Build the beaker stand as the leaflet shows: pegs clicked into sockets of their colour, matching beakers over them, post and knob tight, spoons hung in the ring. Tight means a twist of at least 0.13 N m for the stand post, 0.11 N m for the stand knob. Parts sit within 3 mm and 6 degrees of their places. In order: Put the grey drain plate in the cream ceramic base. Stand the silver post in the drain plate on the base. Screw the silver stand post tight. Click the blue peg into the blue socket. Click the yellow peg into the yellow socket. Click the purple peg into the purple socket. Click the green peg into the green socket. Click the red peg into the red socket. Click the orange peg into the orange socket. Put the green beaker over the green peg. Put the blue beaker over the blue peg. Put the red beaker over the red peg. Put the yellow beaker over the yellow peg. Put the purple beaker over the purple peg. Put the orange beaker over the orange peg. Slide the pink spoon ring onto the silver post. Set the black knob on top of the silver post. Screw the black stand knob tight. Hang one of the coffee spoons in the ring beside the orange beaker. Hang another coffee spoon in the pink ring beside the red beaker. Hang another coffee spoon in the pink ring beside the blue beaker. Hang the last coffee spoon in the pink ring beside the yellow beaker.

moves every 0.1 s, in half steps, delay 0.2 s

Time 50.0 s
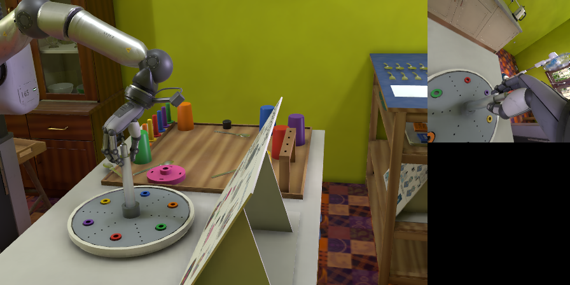C522 R448596475500600499418500443015t512525604i520552606m505553605r492536546e400528516

R498496502502494500500t500499500i500501500m500501500
R498496502502486500500t499498500i500502500m500502500
R498496502500472500500t499497500i499503500m500504500
R498498502500438500500t500496500i499504500m500505500e471450507
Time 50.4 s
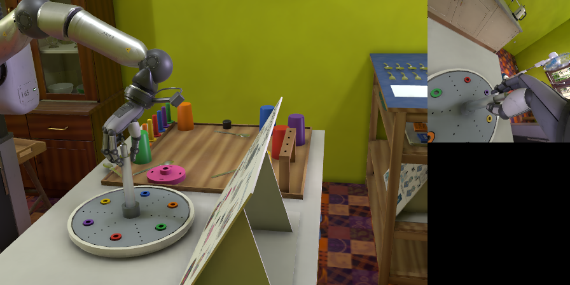C522 R448596475500600500418500442017t512523604i521552606m505553605r492536546e400527516

R498498502500400500500t500496500i500507500m500505500r500499504
R496498502500374500500t501498500i500505500e434416503
R496496504500364500500r500499504
R498496504500360500500r500499505e419432479
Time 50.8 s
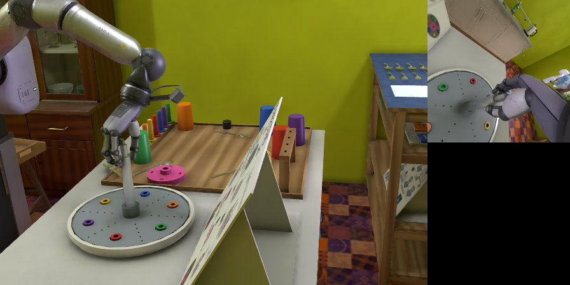C522 R448596475500600500439500420025t512520604i520557606m505558605r492536547e396521517

R498498504500360500500
R499500506500360500500r500499504e415460443
R499500506500360500500
R499498506500368500500
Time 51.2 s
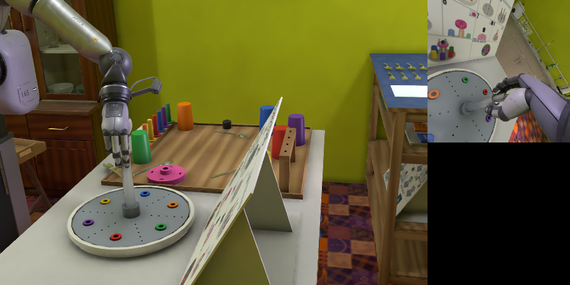C522 R448596475500600500515500401028t513519604i520560606m505560605r492534553e384509515

R498498504500376500500
R500498504500386498500e397576346
R502500502500392498500
R502498502500394498500
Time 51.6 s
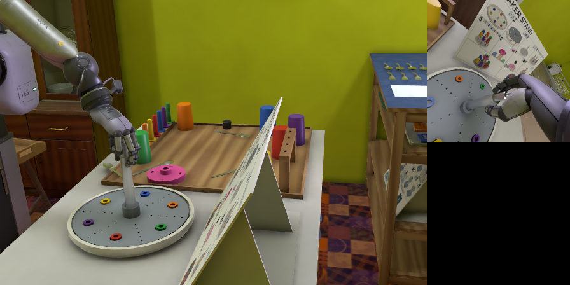C522 R447596476499600500580501440028t513519604i520560606m505560605r492534555e369507500

R500498500500392500500
R498498498500390500500
R496498498500384498500
R496498498502374498500
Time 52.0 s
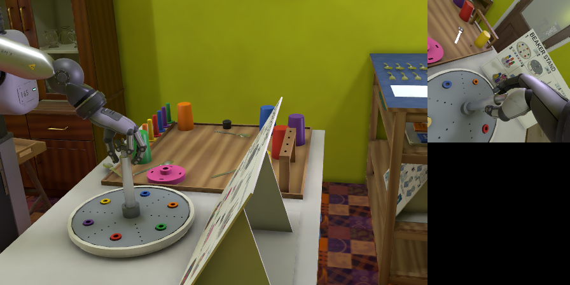C522 R448596476499600500600501498028t513519604i520560606m505560605r492534555e355527476

R498496500502364498500
R500496504502360498500
R503496508502358498500
R503498508502356498500
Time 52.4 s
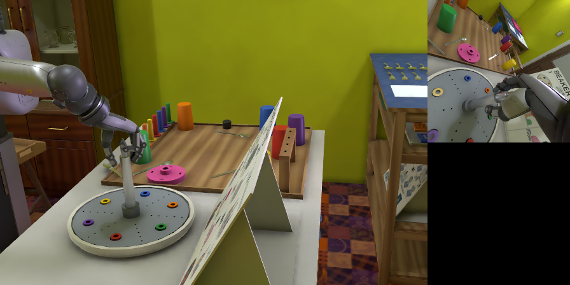C522 R447596475498600499578502562028t513519604i520560606m505560605r492534555e360541472

R501498506504374498500
R499498506504416500500
hold
hold
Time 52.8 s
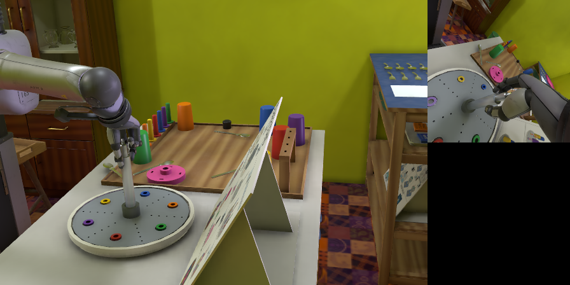C522 R448596475500600499509501600028t513519604i520560606m505560605r492534555e381546481

hold
hold
hold
hold
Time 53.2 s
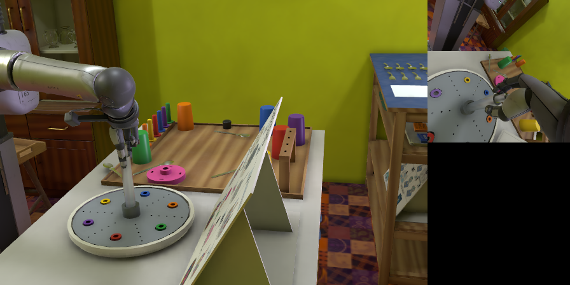C522 R447596476500600501491499600028t513519604i520560606m505560605r492534555e387548484

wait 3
Rt500504500i500494499m500496500
R498498502500502498500
R498496502500506498500t500504500i500494500m500496500
R496496500500510498500t500504500i500496500m500496500
R496496500500520500500t500504500i500496500m500496500
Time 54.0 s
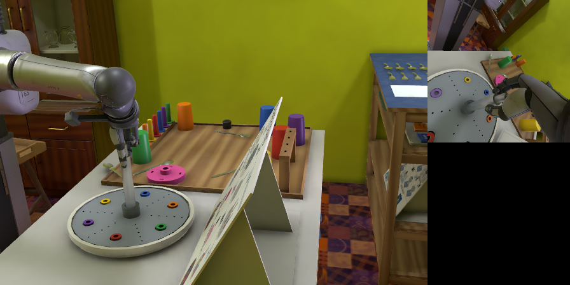C522 R448596476500600500492500600022t513521604i520556605m505557605r492534555e387548484

R498498502498534500500i500495500m500496500
R498498502498556500500t500502500i500499500m500499500
R498498502500584500500t501507498i499497499m500497499r500500499e408484448
R498498500500608498500t502513496i499495498m500495497r500500497
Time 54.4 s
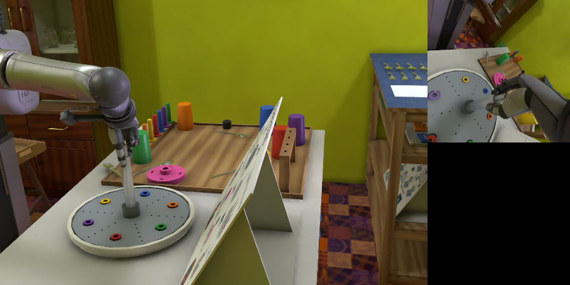C522 R447596475500600500502500600017t512523605i520552606m505554605r492534555e383546482

R498498500502622498500t502513496i499494498m500493497
R498498502502628498500t502513496i499492497m499491496
R500498502502630498500r500500498
R500498502502628498500r500500498
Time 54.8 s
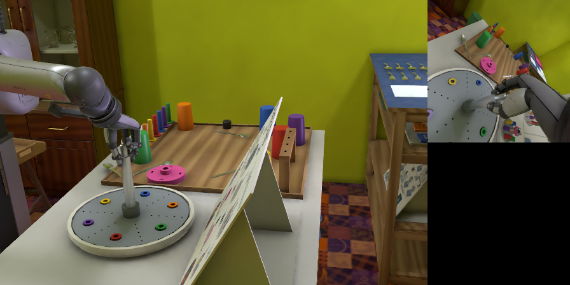C522 R447596475499600499554501584015t513526604i520553606m506555605r492534553e367543473

R500498502500622496500i498492498m500491497r500500498e455436513
R500498504500616496500r500500498e495390549
R500498502500612496500
R498496498502610498500r500501498
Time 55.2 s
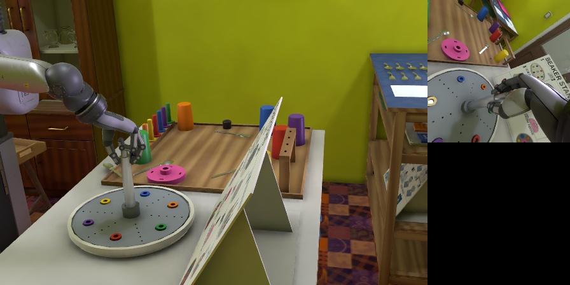C522 R447596476499600500597501526014t513526604i521552605m504554605r492534551e354536472

R498496498502614498500
R498496498500618498500
R498496498500624498500
R498496498498628498500i498492497r500501499
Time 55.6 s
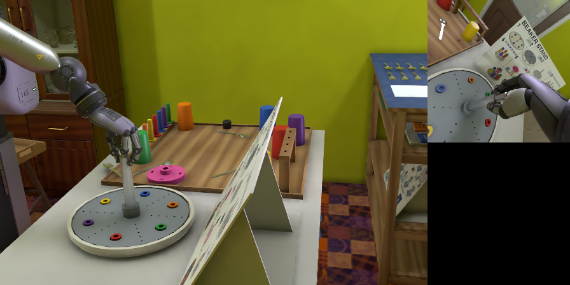C522 R448596476500600500593500463014t512525604i520552605m505554605r492534549e363512490

R498496498498630498500e581510596
R498498500498630498500
R498498500500630498500m500495498r500501499
R496498502502630500500
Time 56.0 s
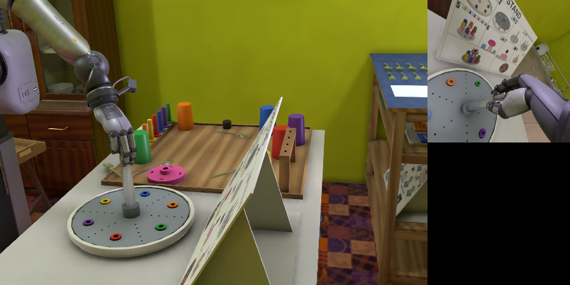C522 R448596476500600500546500411015t514524604i520552605m505552605r492535548e380506515

R496498504502630500500e569566509
R496498504502630500500
R496498504502630500500
R496500504502630500500i499495498
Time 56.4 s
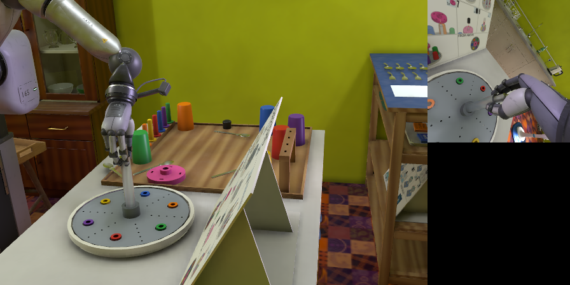C522 R448596475501600499473500404015t513523604i520550605m505551605r492536547e392514521

R497498506504608502500
R497498506504568502500t502516496
hold
hold
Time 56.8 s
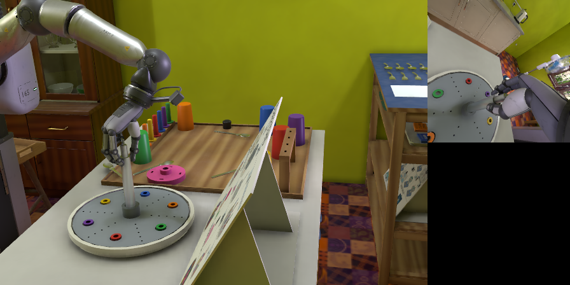C522 R448596475501600498416500446015t512524604i520550605m505552605r492536547e401528518

hold
hold
Rt502511497i499495499m500496498
R498498504502496500500t500504499i500498499m500498499
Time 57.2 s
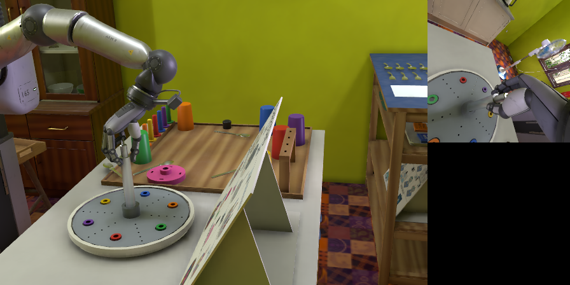C522 R448596475500600499409500458015t512524605i520551605m505553605r492536547e403532516

R498498504502488500500t500499500i500501500m500501500
R498498502500472500500t500498500i500502500m500502500
R498498502500440500500t500497500i500503500m500504500e475448515
R498498502500406500500t500496500i500504500m500504500
